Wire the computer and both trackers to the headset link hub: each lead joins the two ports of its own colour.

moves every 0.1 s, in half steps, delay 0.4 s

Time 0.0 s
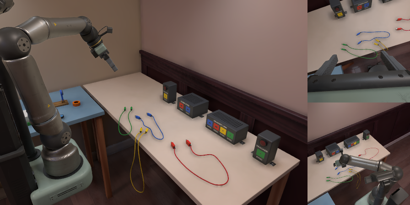C527 R447588522546587521536503407110e391537424

hold
R502500498500510502500
R507500495497524506500
R514500492496540511500
R519502487497556516500
R523502486499564516500
R525502484501566518500
R526500483503568519500
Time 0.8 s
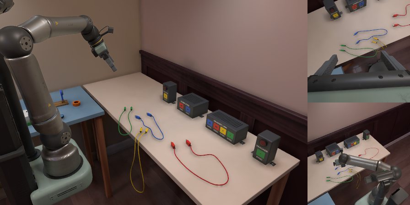C527 R448588521545588513524503403110e391536426

R528500483505568517500
R528502483507566516500
R526502483510566514500
R526500483512566512500
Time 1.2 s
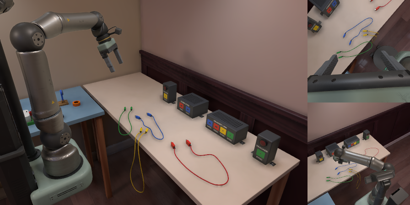C527 R453588518534594493474502403110e396535437

R528500483514566513500
R528502483514568511500
R525502484517566507500
R525500484517566505500
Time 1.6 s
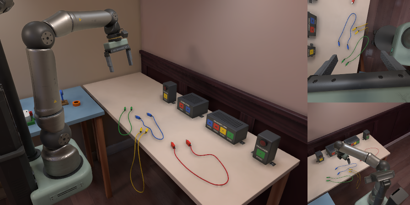C527 R459588514517598486429502429110e402536444

R526500483517566505500
R528500483518566501500
R528500483519568497500
R525500484519568497500
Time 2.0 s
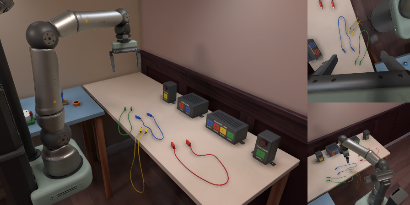C527 R465588510504600494403502474110e404536446

R526500483517566495500
R525500484516562493500
R521502488512558490500
R516500491510546492500
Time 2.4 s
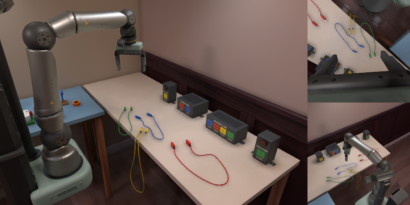C527 R471588507503600507404501526110e403536443

R509500496507532495500
R505500497503520496500
hold
hold
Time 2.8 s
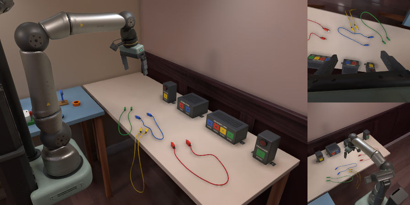C527 R477589503513598514426500567110e399535438

hold
R513514494500490500460
R527528487502482498460
R541542479502474498460
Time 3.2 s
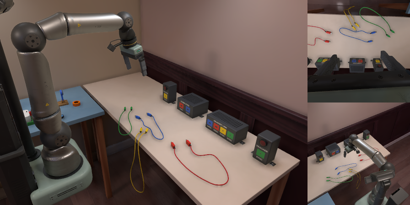C527 R477588503517597514435500576110e398535437

R550552475502464498460
R562562471502460498460
R570568466503462496488
R572568465505462497500
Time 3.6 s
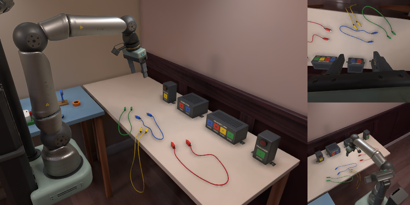C527 R482593501516597517428500569070e398535437

R572568463504462499500
R572568463502462498500
R572568465502460498500
R572568465504460499500
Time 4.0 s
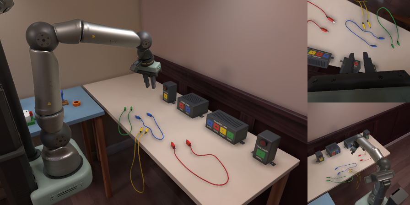C527 R496607494512597523411500545022e406536442

R574568465504462499500
R572568465504462499500
R570570464504462499500
R568574466504462499500
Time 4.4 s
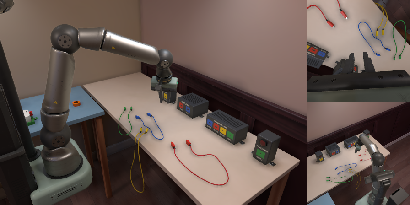C527 R510620487505596528402499520022e422539450

R563576469504462499500
R549570477502464498500
R532560484502470498500
R516544491502478500500
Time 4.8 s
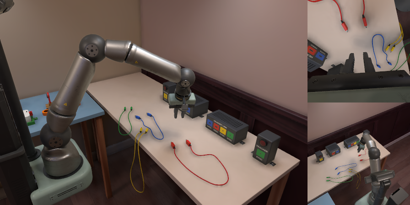C527 R528638478495595531401499487022e444548453

R509530496502486500500
R502514500500492500500
R500504500500498500500
hold
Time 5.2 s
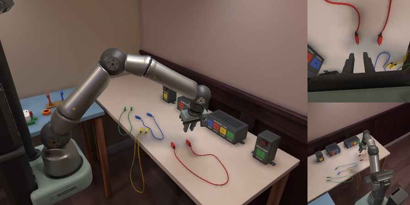C527 R537652474487594531407500462022e461560452

hold
R494516499507500487500
R490534498513500472500e468468486
R489538496518502459500
R490536498519502455500
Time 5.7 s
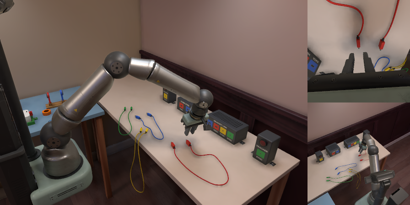C527 R538655473485594531409500458022e464563452

R491530494515502462500
R494526497511502474500
R498520500
R500516500501500496500
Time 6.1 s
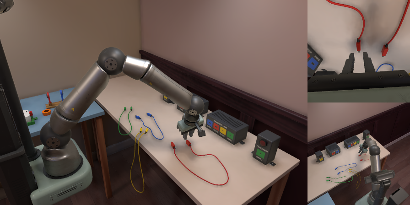C527 R537661473503592540411521459022e459558448

R500510500
hold
hold
R506508503
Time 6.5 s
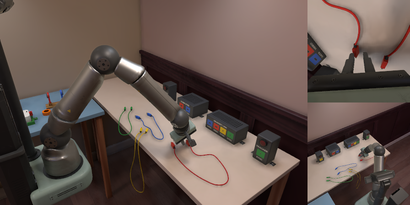C527 R535667473522585547417542463022e456555440

R511506506
R515508507
R513510507499500504500
R509510504499500508500
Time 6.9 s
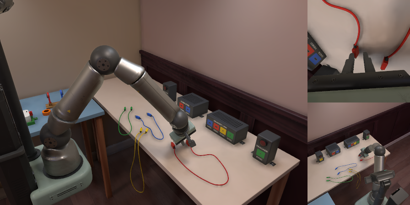C527 R535667473523585548418543463022e456555440

R506512503495500515500
R502512502489500526500
R502510502484500532497
R502506500488500522496
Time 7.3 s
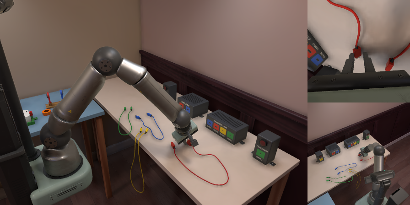C527 R538667474523585548418543463022e458556441

hold
R500500500500500502500
R500500502500500502500
R500504500495500513500
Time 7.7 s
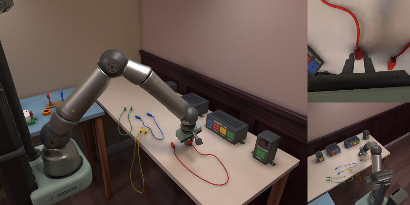C527 R539669474508591541412526460020e462560447

R500508500489500526500
R502510500487500528500
R500510500490500520500
R500512500496500511500
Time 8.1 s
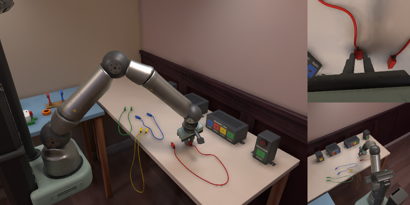C527 R539669474505592539411522460020e463561449

R500512500
R500512500
hold
hold
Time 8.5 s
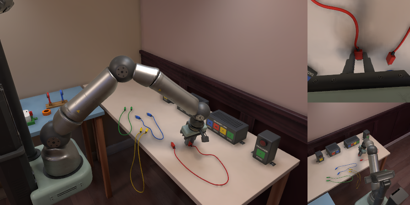C527 R539670474488594532409502459020e469568453

hold
R500492500498500500490
R500476500498502500490
R502460502500512500490
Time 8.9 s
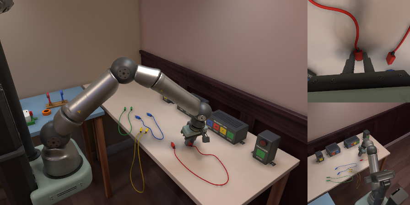C527 R539671474486594532409500459020e470569453

R506454503502524500500e476476508
R513448507502538500500e471474511
R520444512500550500500
R533450517500554500500
R545462521500554500500
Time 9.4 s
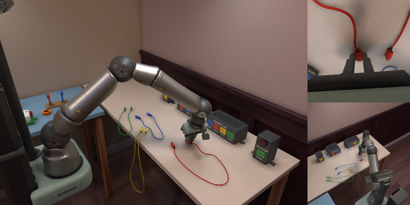C527 R539666474487594531407500462019e468567453

R552480526500554500500
R556492529500554498500
R555506531502554498500
R555514531502554498500
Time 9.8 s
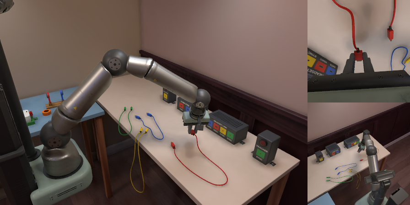C527 R544654477499594534400500497019e462562456

R554524529500556500500
R548530527500554500500
R540530524500550498500
R531526518500544498500
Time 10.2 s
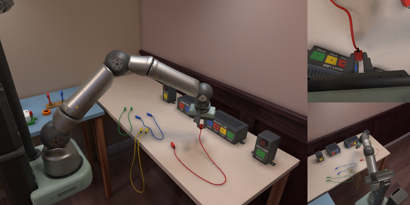C527 R556652483513594533407500538019e463565462

R520518514500534498500
R511512508500522500500
R506506503500510500500
hold
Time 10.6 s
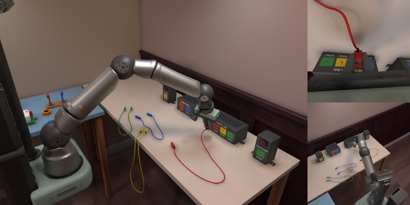C527 R565657489524594526427500568019e467572470

hold
hold
R504500503
R509498504e504512509
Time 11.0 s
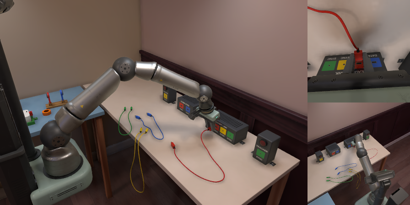C527 R569661491530593520444500583019e467575475

R511500504e507514507
R511500508
R511498506
R509500506
R511500506
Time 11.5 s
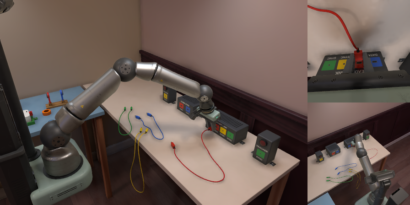C527 R571661492530593520444500583019e468576476

R513498509
R512500510
R514500511
R516500511
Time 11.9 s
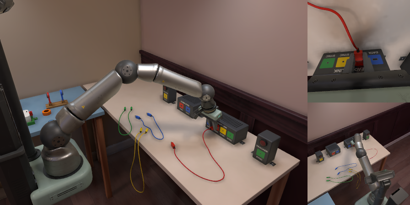C527 R573661493529594520444500583019e469579476

R516500511
R516500511
hold
hold
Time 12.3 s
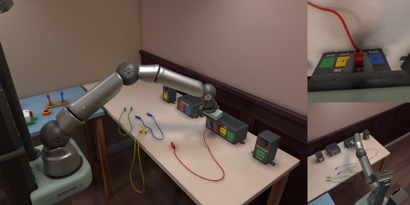C527 R573661493528594519444500583019e470581476

R514500511
hold
hold
hold
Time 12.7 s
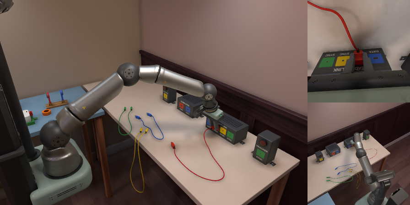C527 R574661494528594519444500583019e471581476

R514500511
R516500511
hold
R511502508
R505502505
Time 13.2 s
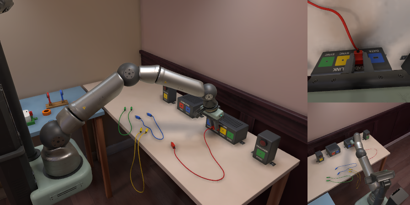C527 R574661494528594519444500583019e471582476

R500502500
R496500499
R496500497
hold
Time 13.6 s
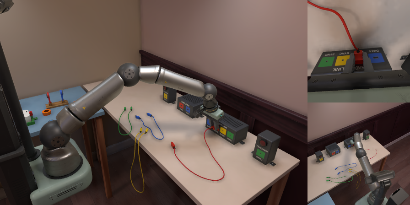C527 R574661494528594519444500583019e471582476

hold
R496500499500500502513
hold
hold
